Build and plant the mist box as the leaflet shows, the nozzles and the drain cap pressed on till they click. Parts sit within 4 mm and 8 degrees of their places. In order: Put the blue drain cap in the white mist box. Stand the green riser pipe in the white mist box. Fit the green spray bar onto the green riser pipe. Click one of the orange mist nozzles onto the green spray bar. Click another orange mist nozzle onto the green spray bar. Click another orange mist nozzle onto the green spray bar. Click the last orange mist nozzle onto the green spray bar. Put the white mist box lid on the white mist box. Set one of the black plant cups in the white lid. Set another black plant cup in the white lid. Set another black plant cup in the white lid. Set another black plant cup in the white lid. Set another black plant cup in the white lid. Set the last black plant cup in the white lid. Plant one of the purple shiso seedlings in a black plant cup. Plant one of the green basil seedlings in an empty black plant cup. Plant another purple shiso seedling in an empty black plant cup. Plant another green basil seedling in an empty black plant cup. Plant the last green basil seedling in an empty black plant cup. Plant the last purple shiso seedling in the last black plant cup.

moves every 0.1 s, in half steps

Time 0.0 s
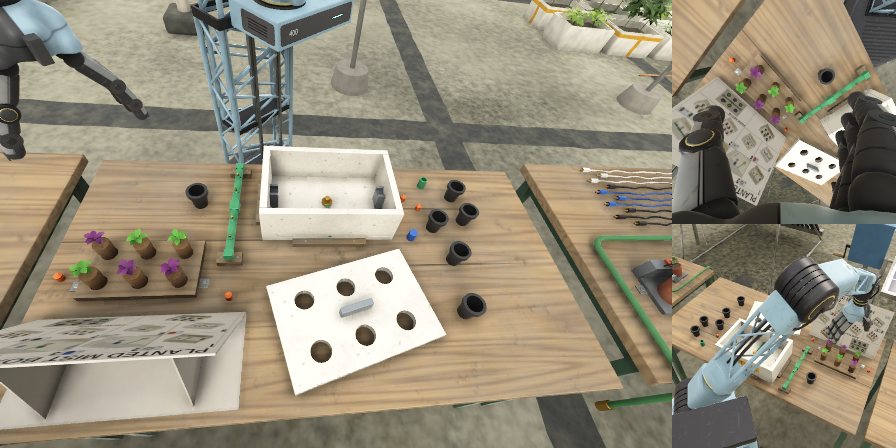C554 R400594360500600499563501578152t500408676i530590678m500590678r470590678e414477465

hold
Ri500503499r500503499
Ri500513494r500513494
Ri500520490r500520490
Ri500527483r500527483
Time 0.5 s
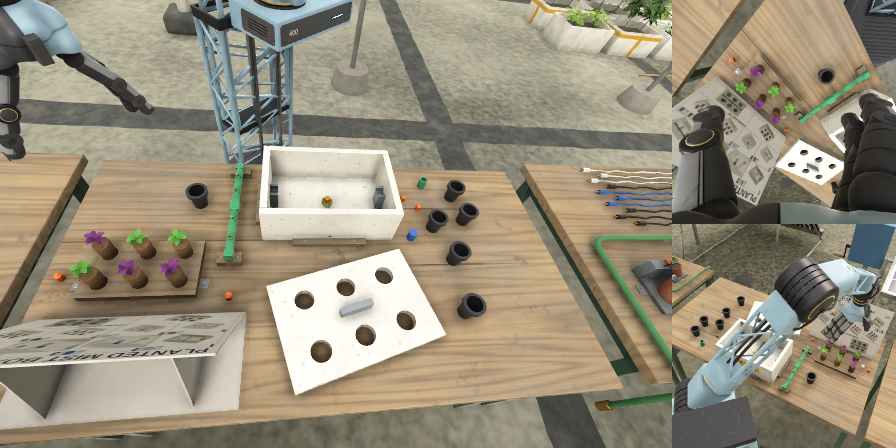C554 R400594360500600499563501578152t500408676i530606671m500590678r470606671e414477465

Ri500521485r500521485
Ri500513490r500513490
Ri500507494r500507494
hold
Ri500501499r500501499
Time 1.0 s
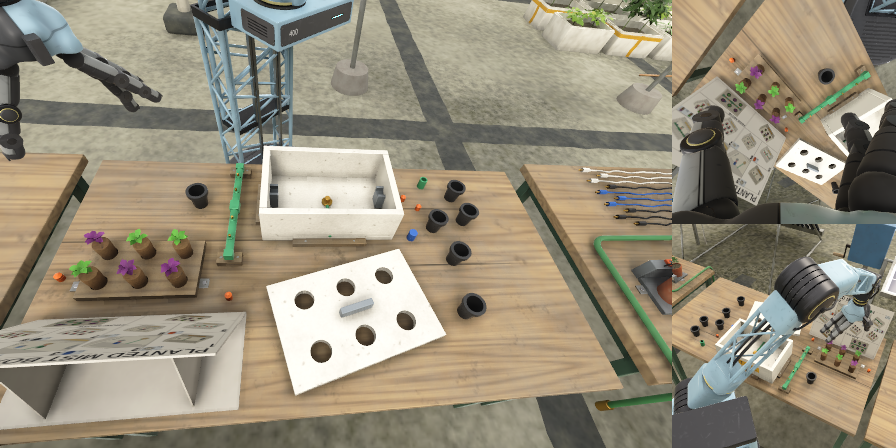C554 R400594360500600499563501578152t500407676i530624657m500590678r470624657e414477465

R513502502500502500500t500504500m500497500
R534506504500506500500t500507500m500493500
R566512506499516501500t500510500m500490500
R597518509499530501500t500510499m500490499
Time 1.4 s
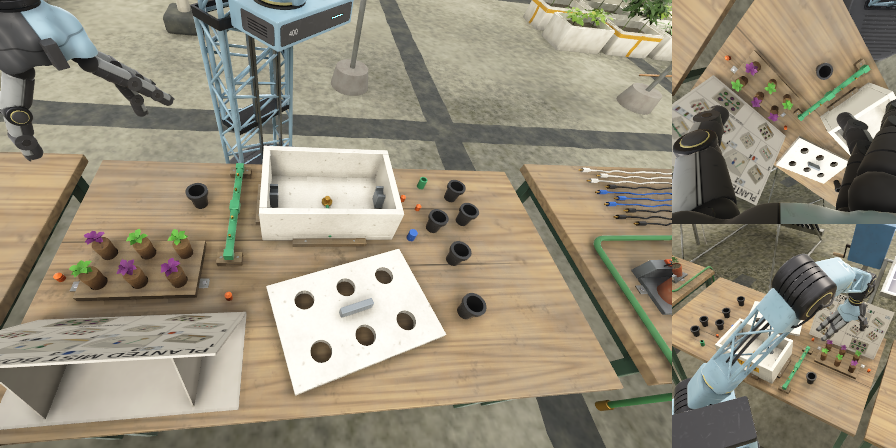C554 R407595360500600499567501574144t500415676i530625657m500582679r470625657e417475465

R617522513498542504500t500509499m500490499
R626522513498544504500t500508500m500490500
R626522513497544503500t500507500m500490500
R624522511496544501500t500507500m500490500
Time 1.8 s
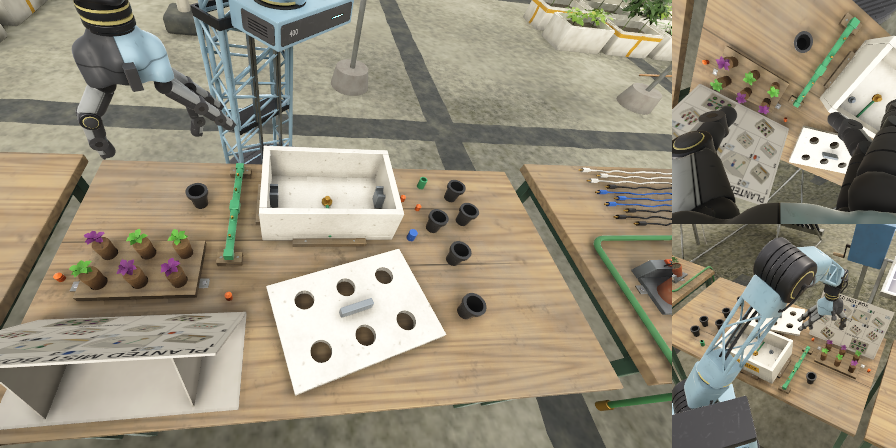C554 R431600362497600498586504551121t500425676i530625657m500569678r470625657e431470463

R624524511497546500500t500507500m500489500
R626524513497546500500t500507500m500489500
R626524513497544503500t500508500m500489500
R626522513496544501500t500508500m500489500
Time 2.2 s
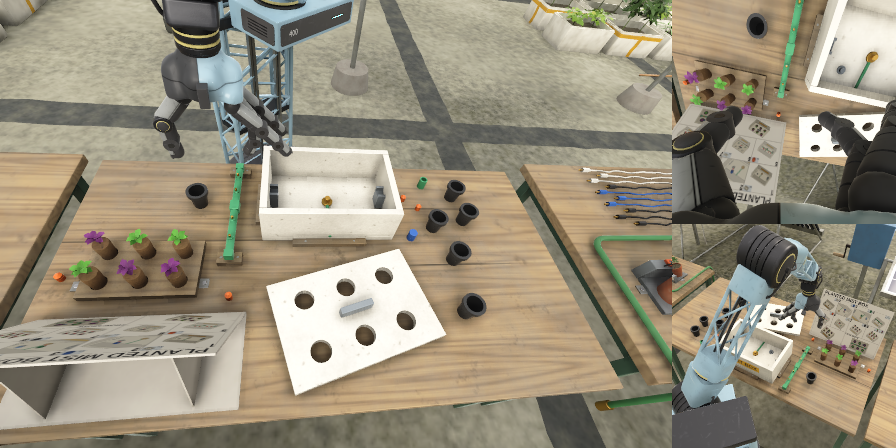C554 R457605365495600497598506521100t500433676i530625657m500556678r470625657e446468460

R624524511496544501500t500509499m500489500
R623524510496544501500t500509499m500489500
R624524511496544501500t500509500m500489500
R627522511494544500500t500509500m500489500e570510483
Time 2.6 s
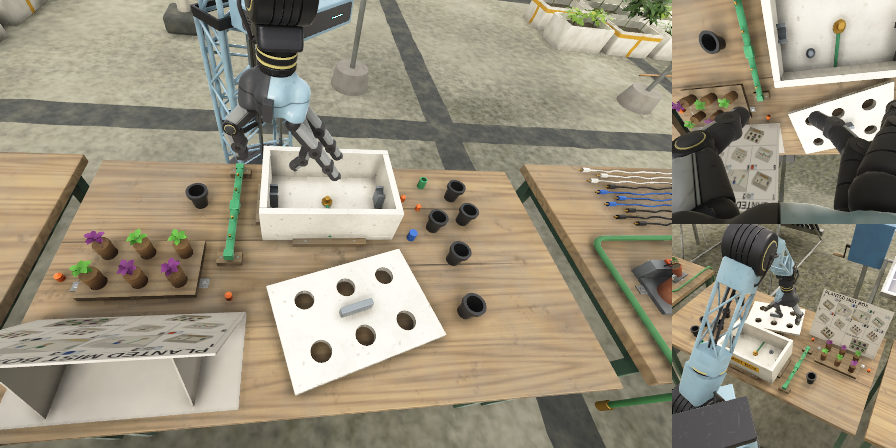C554 R483610367493600496599507489077t500443676i530625657m500542678r470625657e462469457

R624524511494544500500t500509500m500495500
R623524510494544500500t500510500m500495500
R624526511494546500500t500511500
R626528513493544501500t500512500
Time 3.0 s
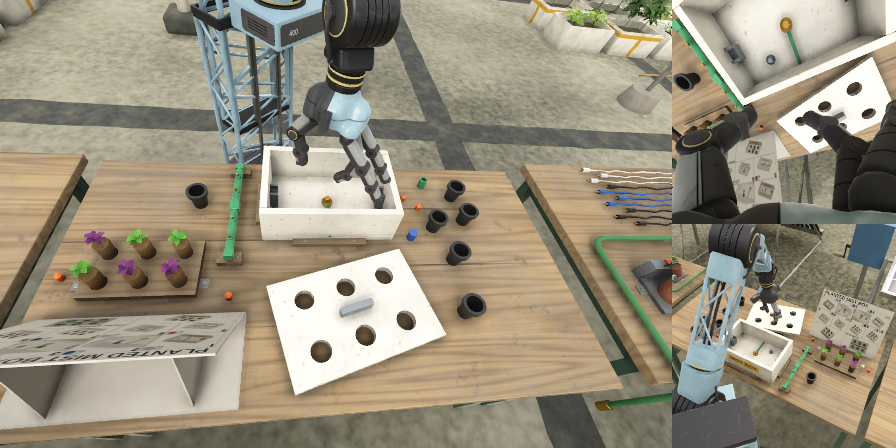C554 R508615369491599495590506458058t500454676i530625657m500535678r470625657e477472453

R623532513493544501500t500503500i500499501m500494499r500499501
R623534510492544500500t500514497i500495505m500477493r500495505
R620538510493544498500t500502500i500500499m500501500r500500499
R619542511492544500500t500502500i500501499m500504501r500501499
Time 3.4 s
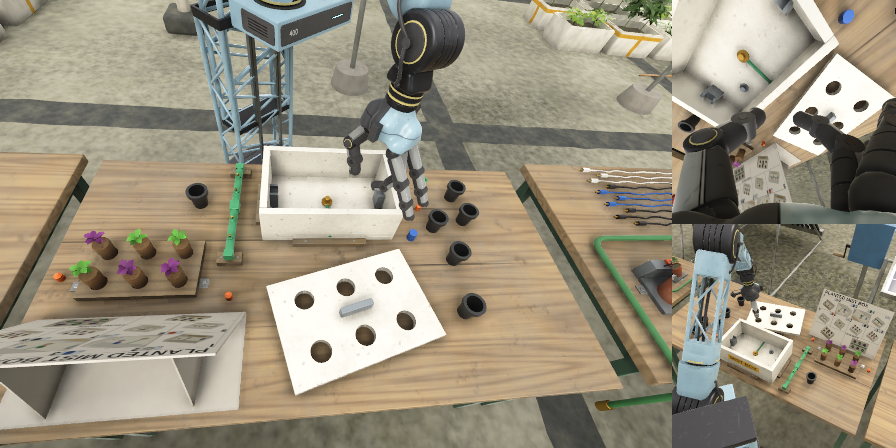C554 R533622371488599493573504431035t500464675i530622660m500522675r470622660e496478451

R616550511492544500500t500499501m500512503
R616556511492544500500
R609566510490544498500
R599574508490544498500
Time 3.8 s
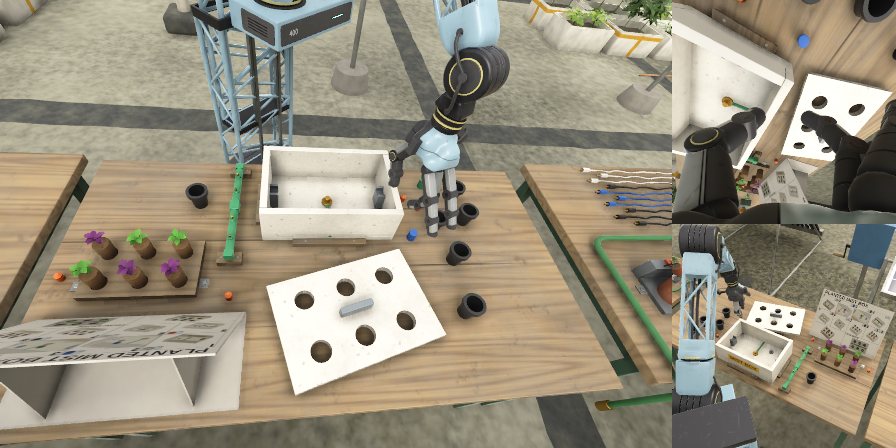C554 R557633373486599492547500412047t500463676i530624657m500533678r470624657e516489450

R586586509492538497500
R571594507493528498500e571574485
R549598505496516498500
R528592501
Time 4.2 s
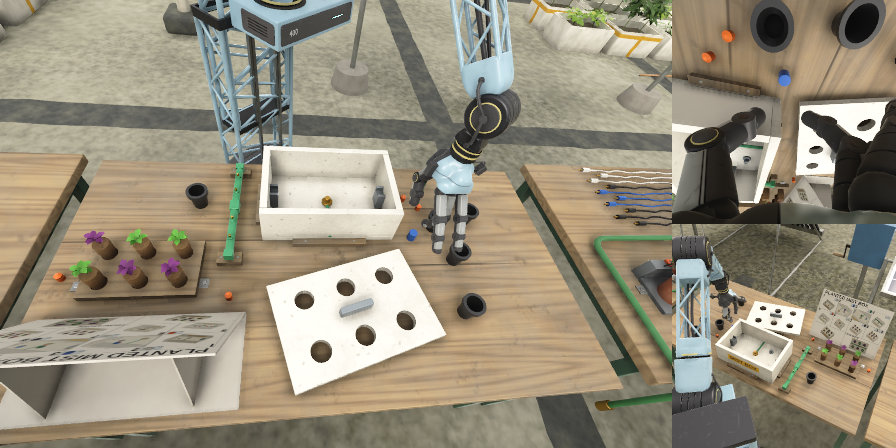C554 R572652374484598492527496404047t500463676i530624657m500534678r470624657e532504447

R511572500
R501548501
R500526500
hold
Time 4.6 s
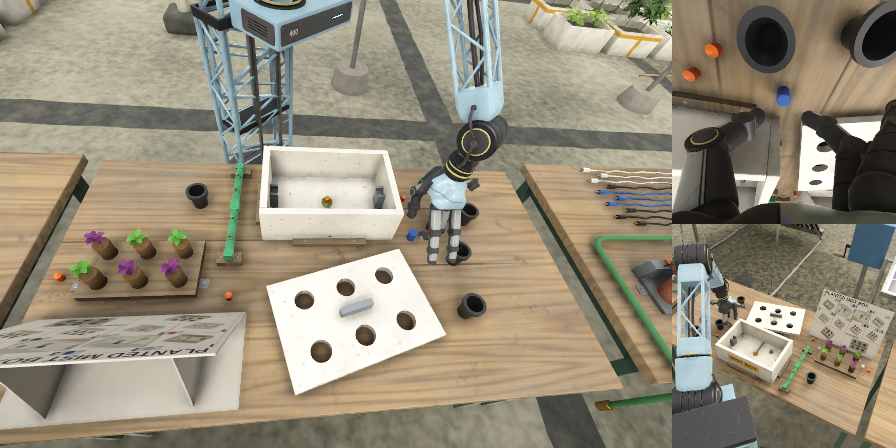C554 R573664374485598491527496404047t500463676i530624657m500534678r470624657e536511444

hold
hold
R500500500
R503512500t500503500m500497500
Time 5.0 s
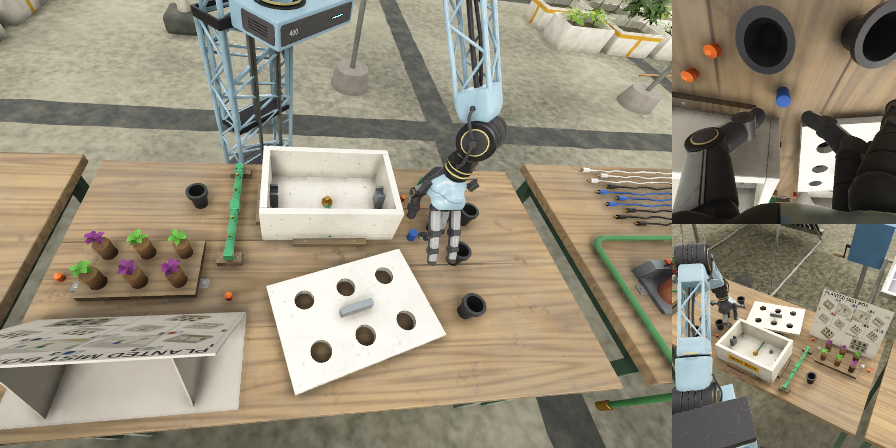C554 R573664374485598491527495404047t500463676i530624657m500534678r470624657e536511444

R504526502t500505500m500496500
R504542502m500496500
R503546500t500504500m500496500
R500538500t500504500m500496500
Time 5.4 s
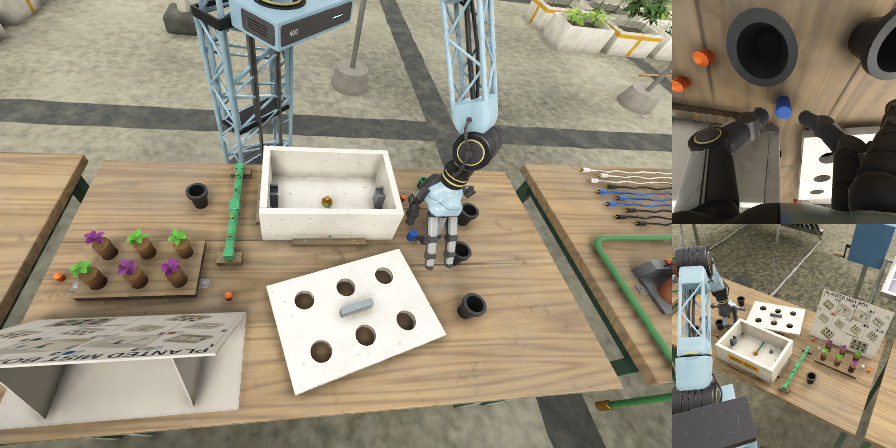C554 R574671374485598491527495404038t500468676i530624657m500529678r470624657e538517442

R500524500t500504500m500496500
R500510500t500504500m500496500
Rt500504500m500496500
Rt500504500m500496500
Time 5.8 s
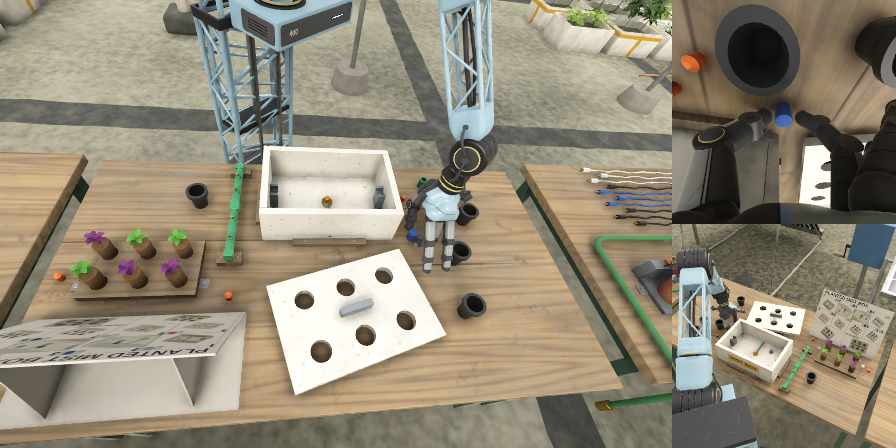C554 R574674374485598491527495404029t500472676i530624657m500525678r470624657e539519442

Rt500504500m500496500
Rt500504500m500496500
R500498500t500504500m500496500
R500480500t500504500m500496500
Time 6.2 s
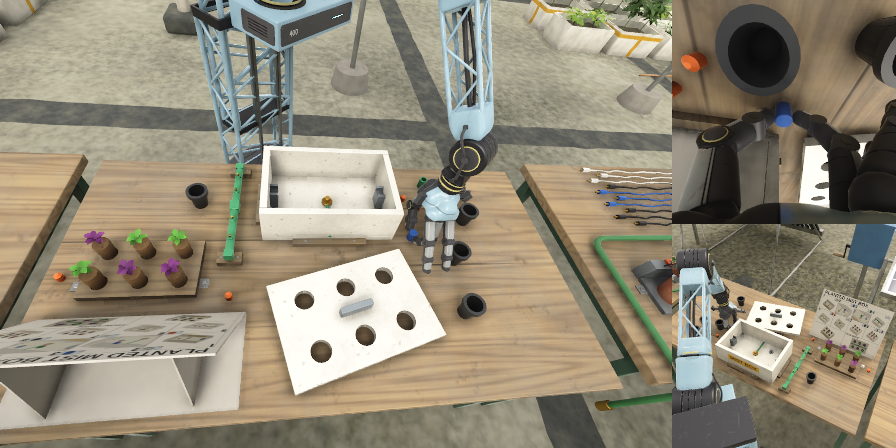C554 R574674374485598491527495404021t500476676i530624657m500521678r470624657e539519442

R499456501t500510496i500497502m500483493r500497502
R496418501t500522490i500493506m500466482r500493506
R489392503500498500500t500531484i500492506m500454471r500492506
R472382502500486500500i500492506m500455473r500492506
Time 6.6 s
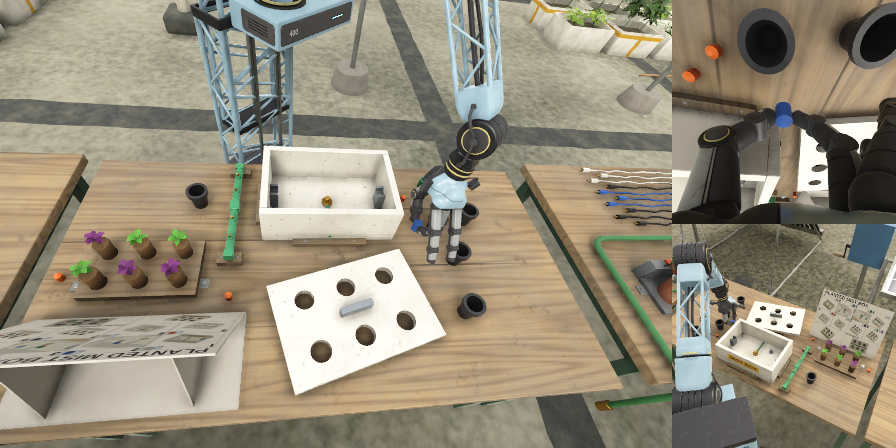C554 R573660375486598491527495404017t500479675i530618662m500519677r470618662e535508446

R452390505503470500500t500530485i500492506m500454473r500492506
R428410505504458499500i500492505r500492505
R408430508506448497500i500492505r500492505e394422502
R392458509506444497500i500492505r500492505e390434495
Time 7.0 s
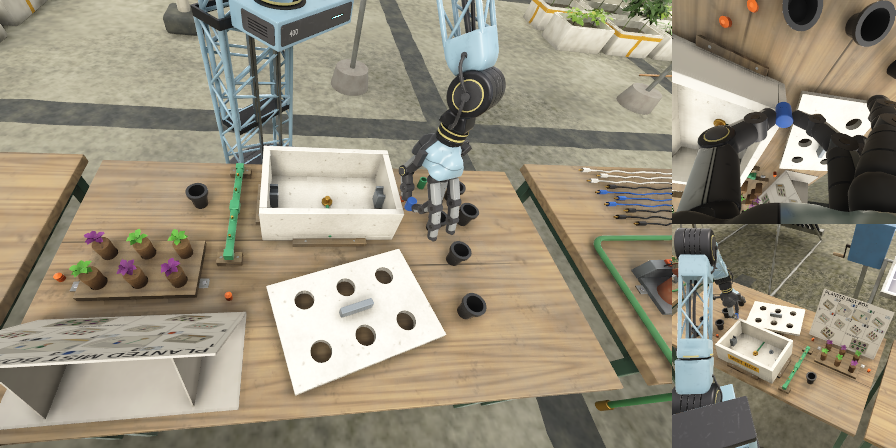C554 R560641376490599488553496415016t500479675i530608669m500519677r470608669e518490449

R385476510504444499500i500492505r500492505e394446493
R384496511503444500500i500492505m500454472r500492505
R384506511501444499500i500492504r500492504
R384514511501446499500
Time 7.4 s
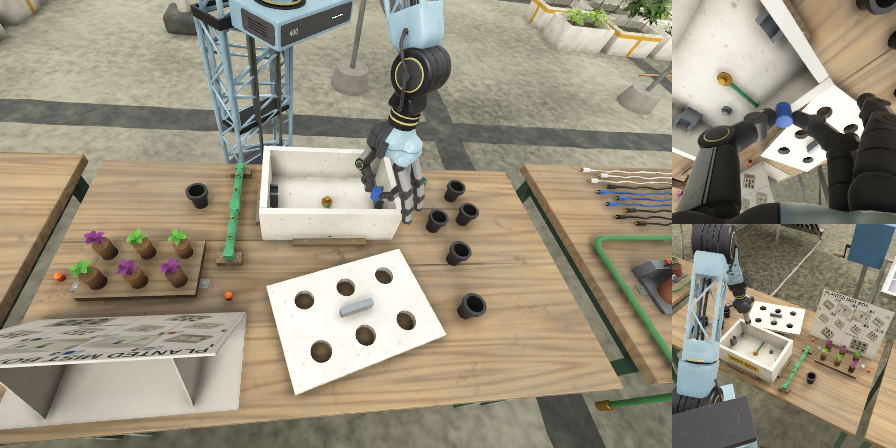C554 R537638378496599487582496443016t500479675i530599675m500519677r470599675e498481448

R385516510501446499500
R391518510500448500500i500498501r500498501
R394518510497448500500
R396524510497450500500
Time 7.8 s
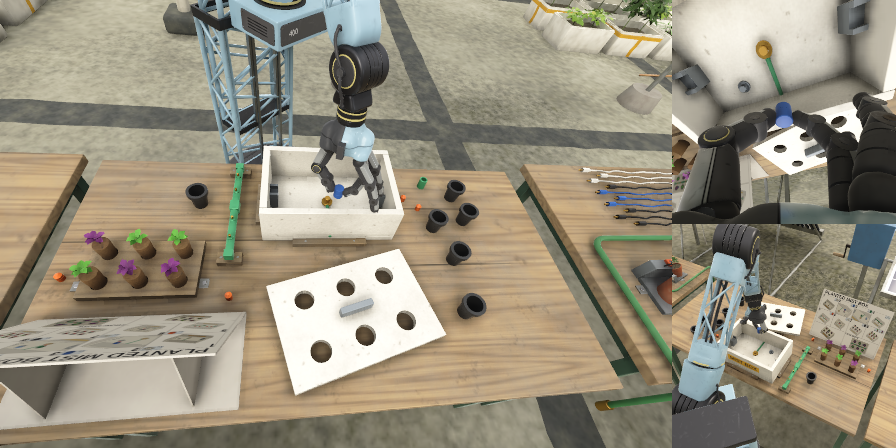C554 R514642380501599485597495477016t500479675i530595676m500519677r470595676e479478446

R395528509497450500500e410504487
R408540508497458500500e430512481
R430550508499472499500e457522475
R460550505500486500500e485526473
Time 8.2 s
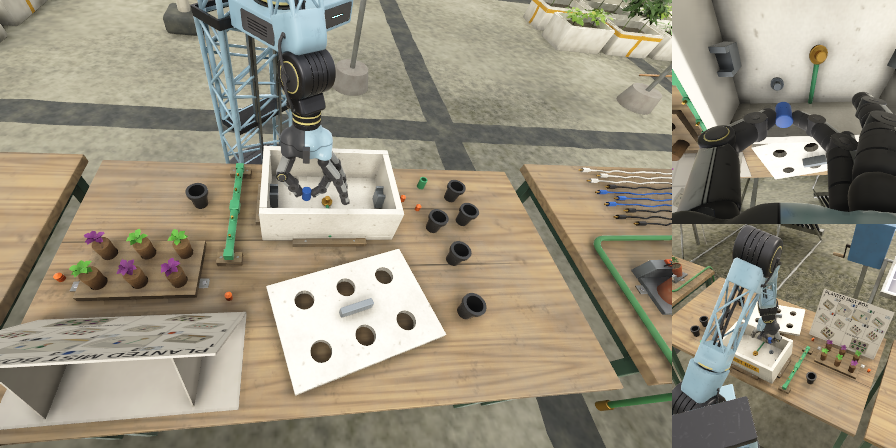C554 R496650382506599484600495507016t500479675i530595676m500519677r470595676e464480442

R484540501e503522477
R496524501499498501500
hold
hold
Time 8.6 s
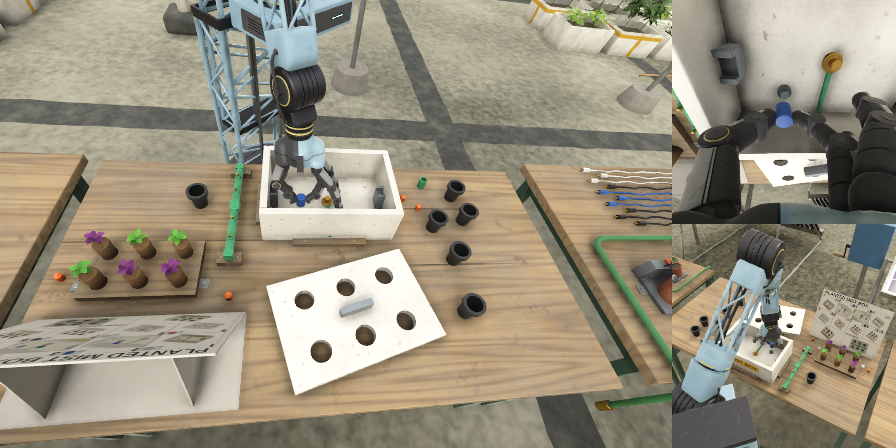C554 R494655382506598484599495510016t500479675i530595676m500519677r470595676e465484439

hold
R501502499
R503518500499500499500t500531485m500453471
R504534502
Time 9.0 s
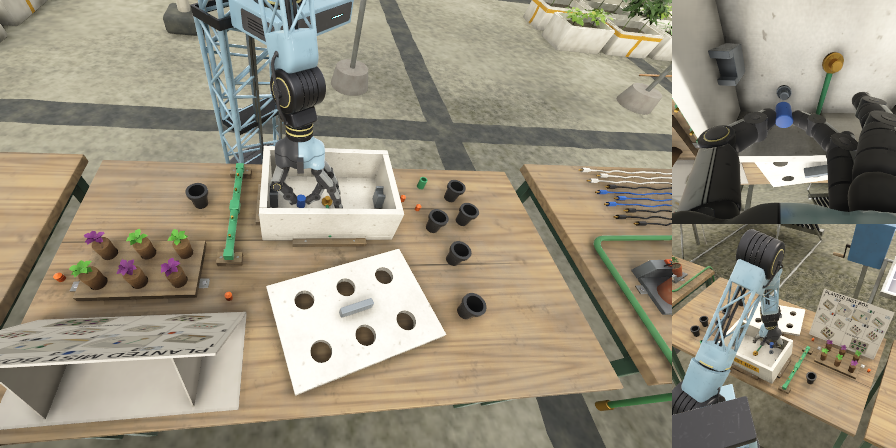C554 R494658382507598483599495510016t500479675i530595676m500519677r470595676e466484438

R504540502500500497500
R504534499
R500530500499502499500
R501526501
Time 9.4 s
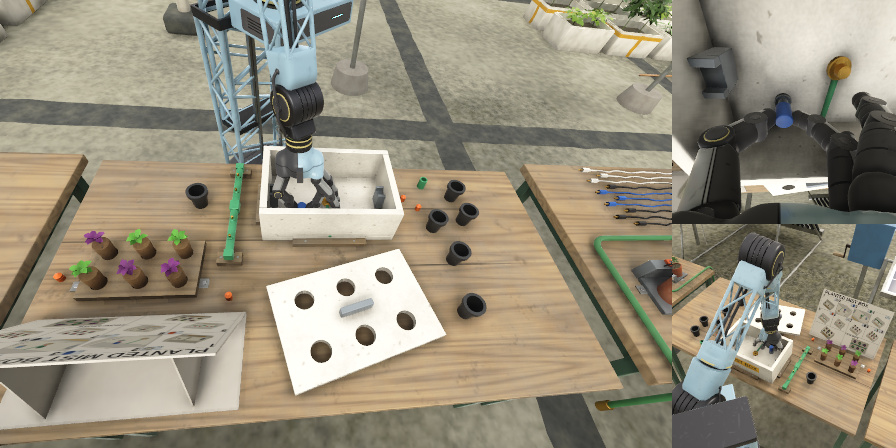C554 R495665382508598483599493509016t500479675i530595676m500519677r470595676e468489434

R501522501
R499522501
R500522500
R500522500
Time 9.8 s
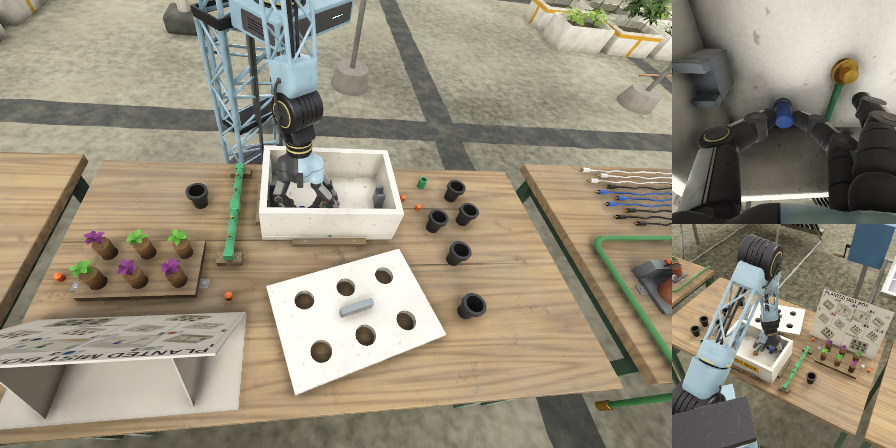C554 R495668382508598483599493509016t500479674i530595676m500519677r470595676e471492431

R500522500
R500528500
R500526500
R501526499
R501526501
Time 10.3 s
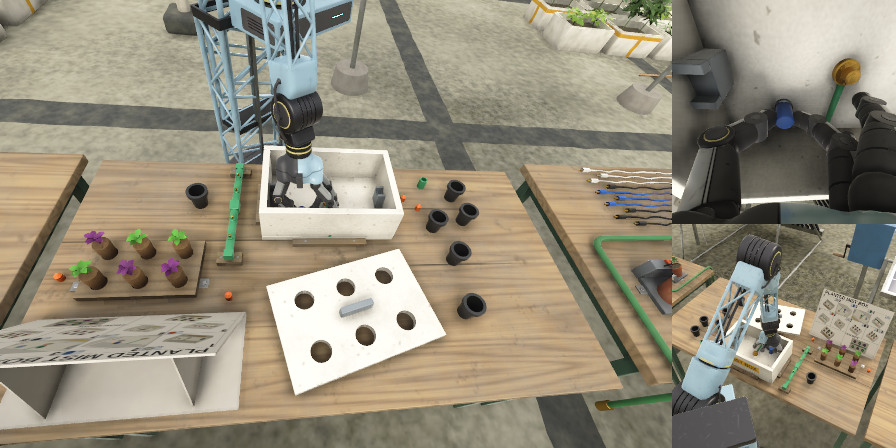C554 R494669382508598482599493509016t500480674i530595676m500519676r470595676e472493431

R500524503
R501514501
R501504501
R501500501
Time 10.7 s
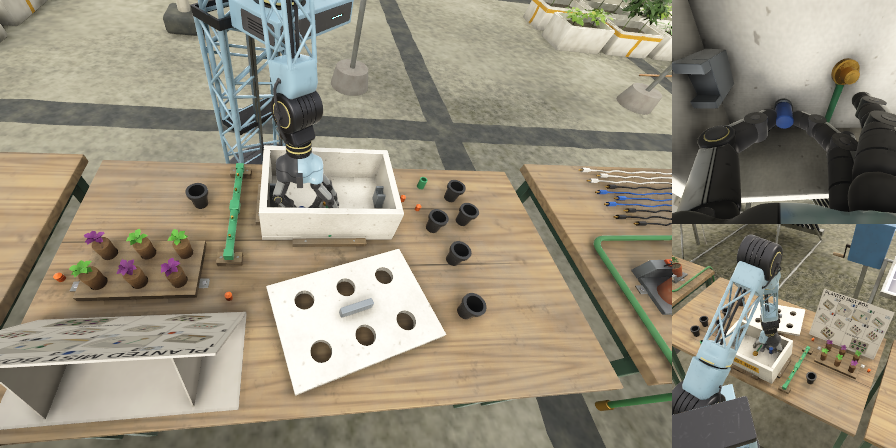C554 R495669382508598483599493509016t500480674i530595676m500519677r470595676e472493431

R500498500
R500498500t500531484
R500498500
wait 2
R500498500t500517493m500473488
R500496500t500499500m500499500
Rm500500501
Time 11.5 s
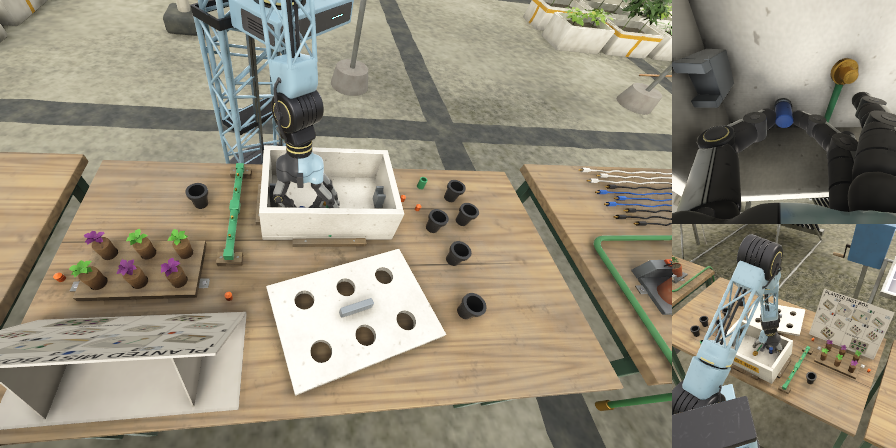C554 R495668382508598483599494509019t500478675i530595676m500520678r470595676e471492432

Rm500500499
Rt500500499m500500499
Rm500500499
Rt500496500i500502499m500504500r500502499
R500496500t500490501i500515492m500510500r500515492
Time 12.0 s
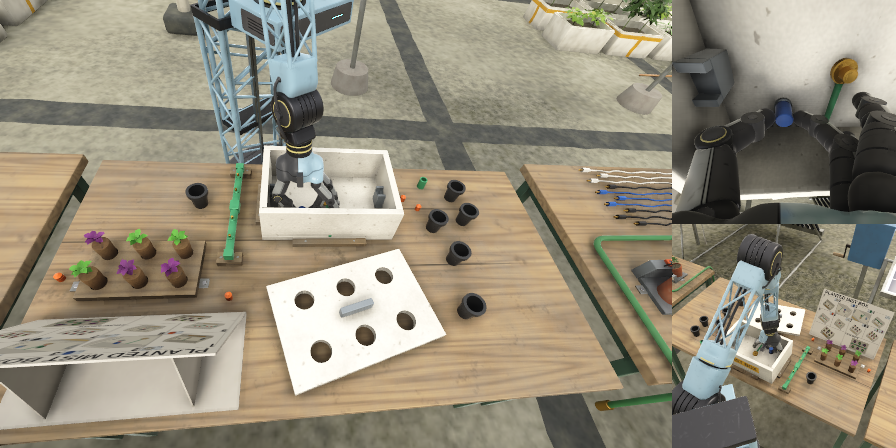C554 R495668382508598483599494509026t500475675i530596676m500524677r470596676e471492432

R500482500t500486501i500519489m500512500r500519489
R503462503500498500500t500490501i500521486r500521486
R521436510501496501500i500515489m500504501r500515489
R546422522503492503500i500510492r500511492
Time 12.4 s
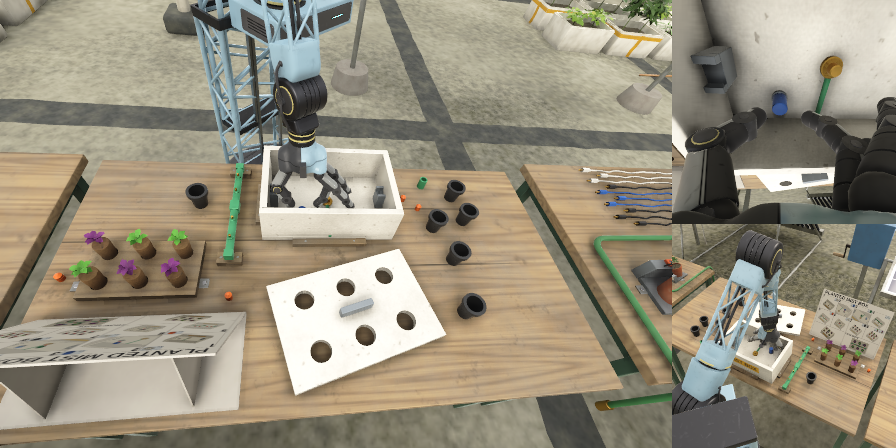C554 R497659383508598483599494511047t500464676i530620661m500534678r470620661e469487436

R573422533503488503500i500506495r500506495
R592434542506484503500
R602446546507482504500
R606454548507482504500i500501499r500501499
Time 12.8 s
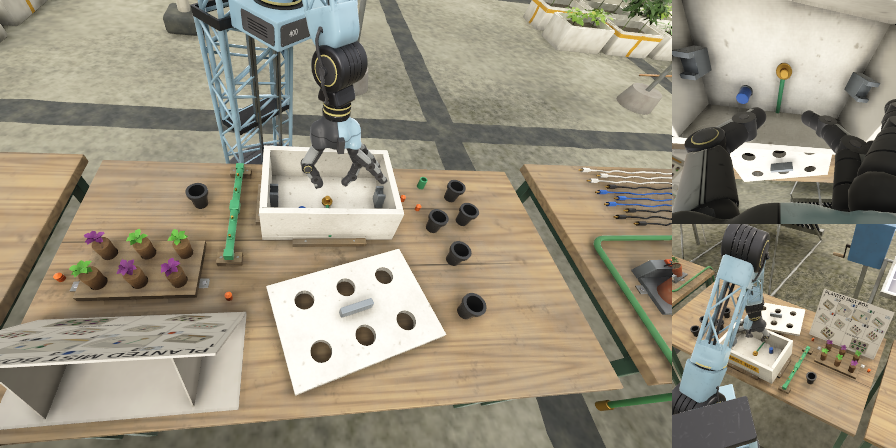C554 R516645392506599487598496522047t500464676i530624657m500534678r470624657e473478446

R606460551507484502500
R608466549507484502500
R609474551507482502500
R613482552506482503500
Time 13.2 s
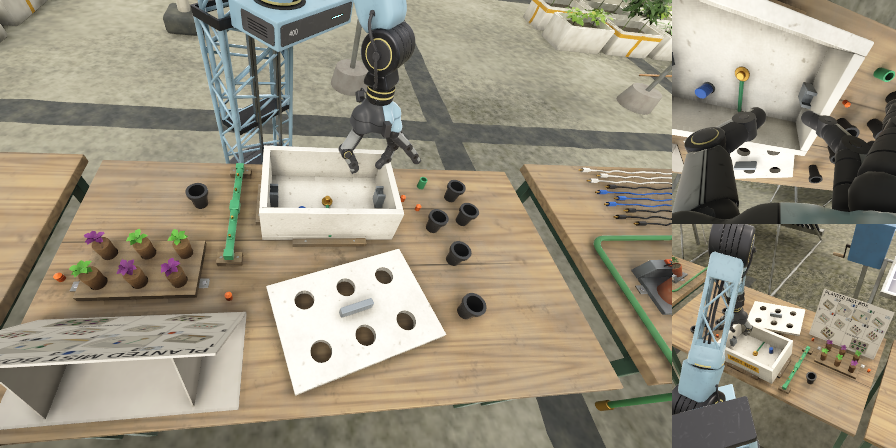C554 R538639402506600492594497533047t500464676i530624657m500534678r470624657e481475450

R613490552506484503500
R613498552507484502500
R612508551506482500500e551526484
R612514551506482500500
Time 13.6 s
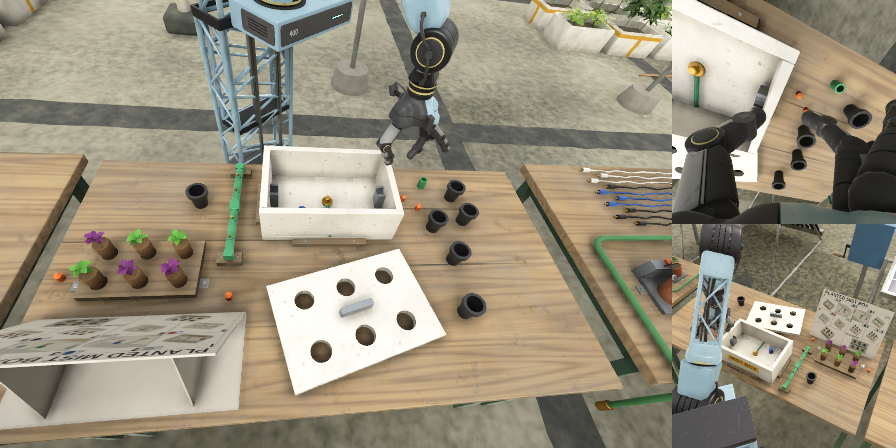C554 R561639413505600496590497544047t500464676i530624657m500534678r470624657e493478450

R609524551506482500500
R608536549506484500500
R597554546506484500500
R585566540506484500500
